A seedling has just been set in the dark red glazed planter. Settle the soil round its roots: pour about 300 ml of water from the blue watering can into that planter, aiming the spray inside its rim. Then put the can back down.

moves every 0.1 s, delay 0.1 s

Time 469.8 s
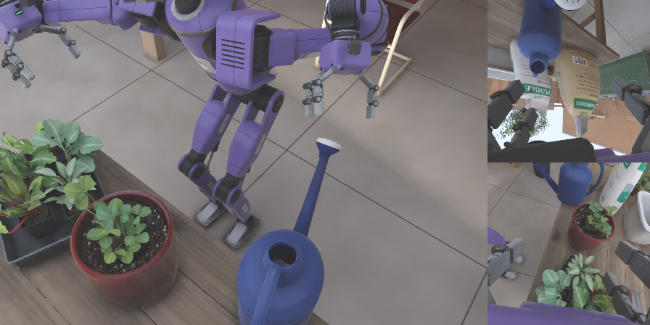C550 R385655455558567454442494419128e335671543 L555662420497567426597519513128e593675518

hold
L499500499
L498501497500501500500
L496504490501504499500
L493507482502508497500
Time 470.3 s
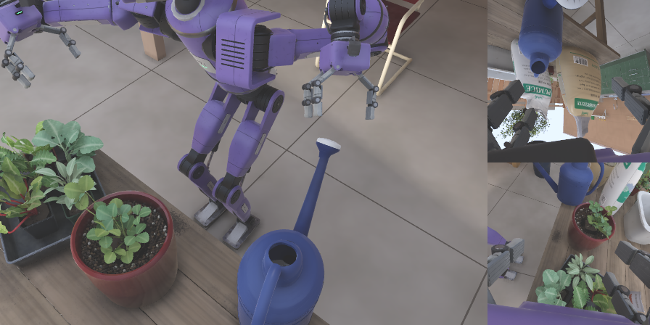C550 R385655455558567454442493419128e335671543 L554663418496567426598518511128e594675516

L489509474503511496500
L485511469504514496500
L483512465505515495500
L483513464505515495500
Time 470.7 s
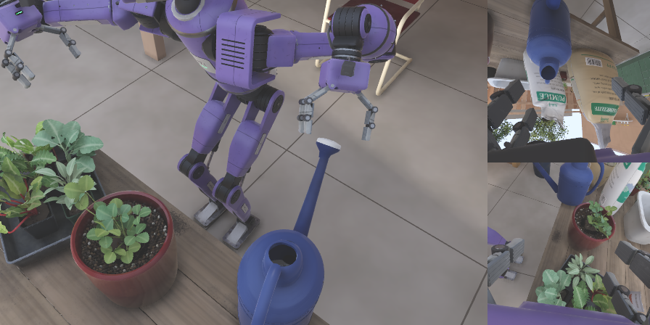C550 R385655455558567454442493419128e335671543 L548667404486573433599512492128e597671502

L483513464504516495500
L484513464504516495500
L484513464504516495500
L483513464504516495500
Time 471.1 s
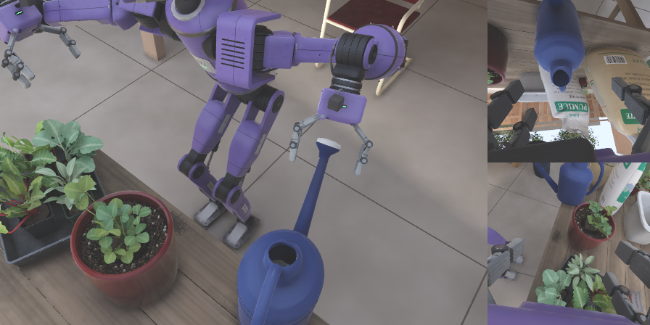C550 R385655455557568454442493419128e335671543 L541673388476579443595506468128e598666483

L483513464504515495500
L483513464504515495500
L484513464504515495500
L484512464503515495500
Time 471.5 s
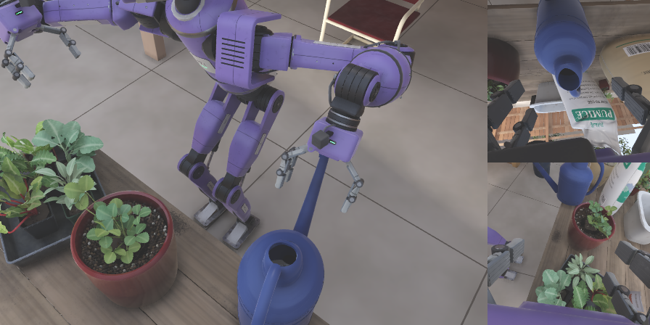C550 R385655455557568454442493419128e335671543 L534679372470585456584502446128e594661464

L485511468503514496500
L488509474503511496500
L492506482501507497500
L496503490500504499500
